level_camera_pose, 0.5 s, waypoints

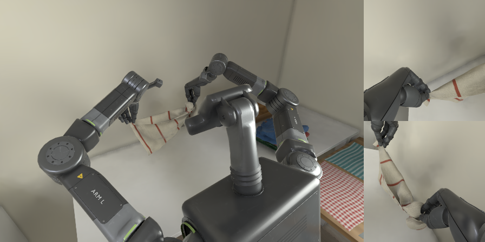R 29 426 879, -5 100 3, -86 -6 51, 0, tips 13 42 124, 21 52 126, 3 51 125, -13 47 122, -28 49 109. L -224 425 738, -4 100 5, 61 6 -79, 0, tips 14 -43 124, 21 -51 126, 5 -50 125, -12 -47 122, -28 -49 109. Base. Camera 675, -2 51 86, 100 5 0
R507607470495600503414494551000t500500500i500500500m500500500r500500500l500500500 L444606435496600505561506421000t500500500i500500500m500500500r500500500l500500500 B500500500

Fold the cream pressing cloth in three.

R504598482489599506415488551000t507535480i498480490m502489495r500501500 L440597446491599509567513427000t506465480i497523488m500511494
